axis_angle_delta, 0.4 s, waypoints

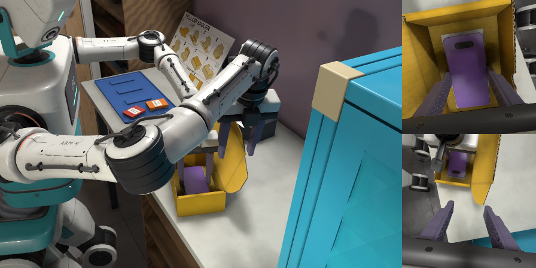R 515 -183 258, -3 21 -98, 100 0 -3, 60. L 449 -20 31, 0 0 -100, -100 0 0, 69. Base. Camera 285 -853 780, 17 81 -56, 98 -19 2

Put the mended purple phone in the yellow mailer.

right position: 0.0 0.0 0.0; rotation: -0.65 0.76 0.08 0.1
left position: 0.0 0.0 -0.2; rotation: -0.76 0.65 -0.03 0.1; gripper: 8.4
base: 0.0 0.0 0.0
